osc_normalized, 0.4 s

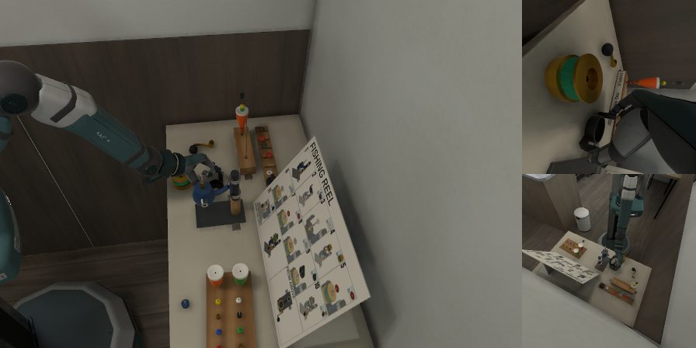R 664 -47 34, 41 -52 -75, 78 63 0, 48, tips 15 4 125, 15 91 126, 7 44 71. Base. Camera 376 -730 973, 35 53 -77, 86 -52 4

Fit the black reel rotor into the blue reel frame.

[-0.053, 0.033, 0.385, -0.002, 0.002, 0.012, 0.32, -0.001, 0.006, 0.003, 0.000, 0.000, 0.000, 0.000, 0.000, -0.018, 0.000, 0.000, 0.000]
